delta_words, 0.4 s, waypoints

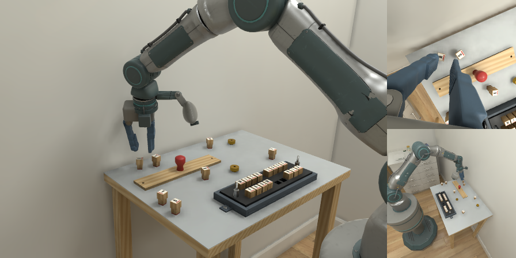R -125 417 1002, 1 96 26, 100 -2 2, 29. Camera 494, 1 34 94, 100 -2 0

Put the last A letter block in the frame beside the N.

R left 12 down 14 away 4 tipaway 1 ccw 2
